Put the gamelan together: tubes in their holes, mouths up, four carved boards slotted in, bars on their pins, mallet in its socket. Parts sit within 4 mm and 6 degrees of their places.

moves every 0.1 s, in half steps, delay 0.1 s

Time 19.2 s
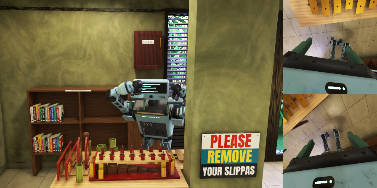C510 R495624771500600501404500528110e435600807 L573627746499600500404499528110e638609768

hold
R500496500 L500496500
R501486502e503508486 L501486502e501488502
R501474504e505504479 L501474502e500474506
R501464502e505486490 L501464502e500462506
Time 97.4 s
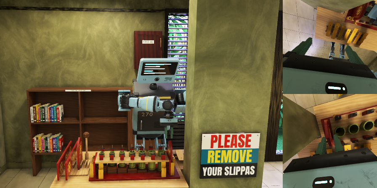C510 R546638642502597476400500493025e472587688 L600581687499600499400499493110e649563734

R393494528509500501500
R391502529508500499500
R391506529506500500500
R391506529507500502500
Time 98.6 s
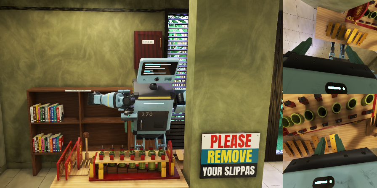C510 R473638662502600492400501493031e408591709 L600581687499600499400499493110e649563734

R394504530507500502500
R393502528507502502500
R393502528507502502500e450510571
R396502529507500502500
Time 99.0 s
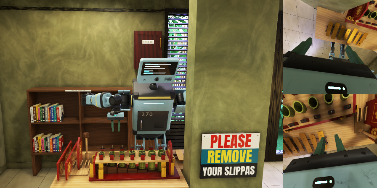C510 R450639669501600496400501494031e395594724 L600581687499600499400499493110e649563734

R408502527507500502500
R426502520507500502500
R459502511
R486502503
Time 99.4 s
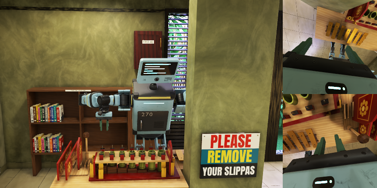C510 R435639673501600500400501493031e389597734 L600581687499600499400499493110e649563734

hold
hold
hold
B501497500
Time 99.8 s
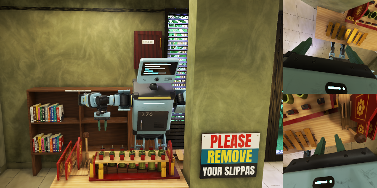C510 R435640673501600500400501493031e389597734 L600581687499600499400499493110e649563734

B503491500
B505484500
B507478500
B509473500
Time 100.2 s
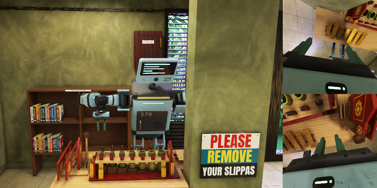C510 R429639671500600500400500493031e383597732 L594581684499600499400499493110e643563732

B511470500
B512468500
B512466500
B512465500
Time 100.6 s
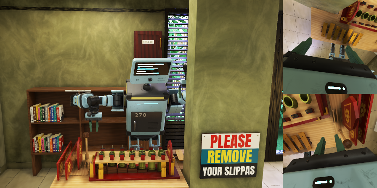C510 R417640666500600500400500493031e370597726 L583581679499600499400499493110e630563726

R498500501 B512466500
B511469500
B510473500
B508477500
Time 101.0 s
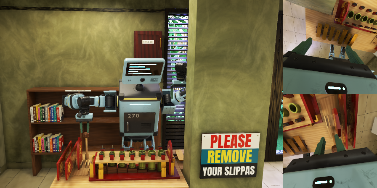C510 R403640660501600500400501493031e357597720 L568581673499600499400499493110e616563720

B506482500
B504488500
hold
hold
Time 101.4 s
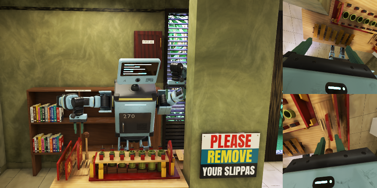C510 R396640657501600500400501493031e351597718 L561581670500600499400499493110e611563718

hold
hold
hold
R497518499
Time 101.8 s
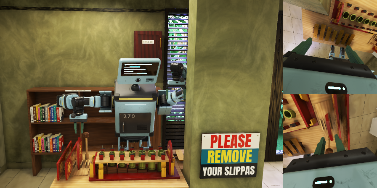C510 R397640657500600500400500493031e351597718 L562581670499600499400499493110e611563718

R500538500
R501558502
R500568500
R498562501
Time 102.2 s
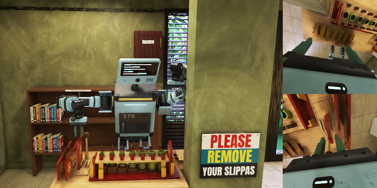C510 R397649657500600501400500493031e351600719 L562581670499600499400499493110e611563718

R498546501
R500524500
hold
R500500500
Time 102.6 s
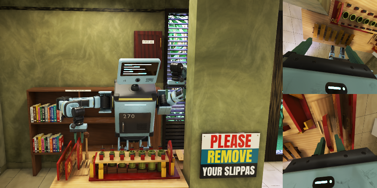C510 R396657657501600501400501494031e351602719 L562581670499600499400499493110e611563718

R500500500499500498469
hold
hold
hold
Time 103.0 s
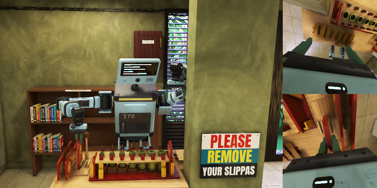C510 R396657657501600500400501493011e350602719 L562581670499600499400499493110e611563718

hold
hold
R500476500
R502450499
R513422491
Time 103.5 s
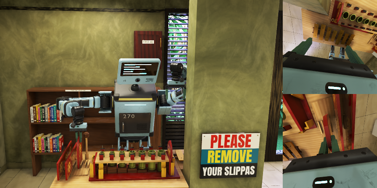C510 R397652657501600500400501493011e351601719 L562581670499600499400499493110e611563718

R528406478498500501500e518466468
R546410463496500500500e530460450 Le501494502
R560422451e541460439
R570434447496500500500
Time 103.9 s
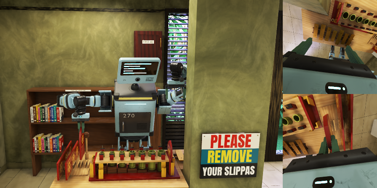C510 R405634650502600499400502493011e357593709 L562581670499600499400499493110e611563718

R575438443493500498500
R576456441493500498500
R572482442495500498500
R546516463
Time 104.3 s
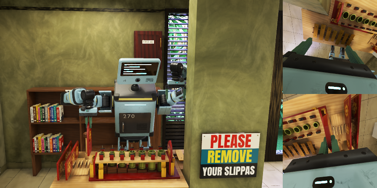C510 R423625636503600494400502493011e369587695 L562581670499600499400499493110e611563718

R518538487
R500532500498500501500
hold
R500500500
